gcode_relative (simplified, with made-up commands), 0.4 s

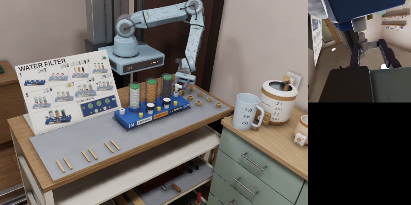R 554 -2 908, 50 -84 -20, 86 51 0, 41. Base. Camera 1550 -889 1584, -69 52 -51, 58 81 5

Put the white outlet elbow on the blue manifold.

G91 G1 X-0.5 Y1.1 Z-9.4 A-0.5 B-0.1 C0.1 S31.5
